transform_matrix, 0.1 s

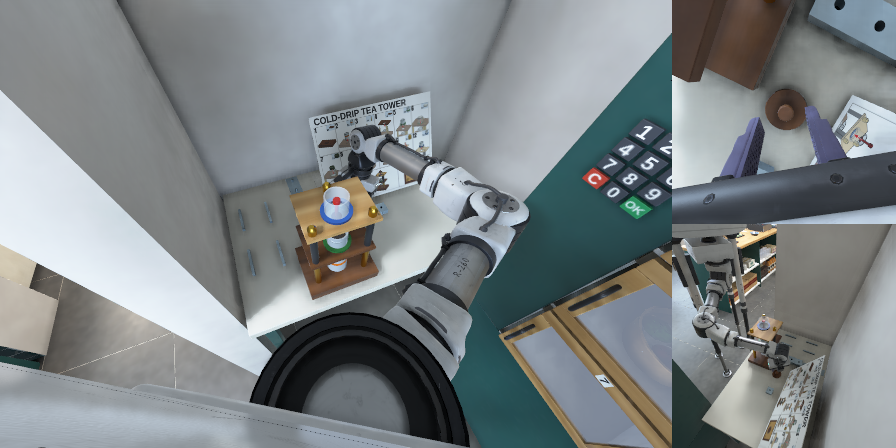R 770 45 816, -20 7 -98, 35 94 0, 44. Base. Head 9 54. Camera 242 12 1449, 58 10 -81, 16 -99 0
matrix: -0.916 0.350 -0.197 0.770 0.343 0.937 0.071 0.045 0.210 -0.003 -0.978 0.816; gripper: 0.044
base: 0.000 0.000 0.000
head: 0.163 0.942

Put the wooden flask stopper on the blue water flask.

matrix: -0.916 0.351 -0.194 0.769 0.344 0.936 0.070 0.045 0.207 -0.002 -0.978 0.813
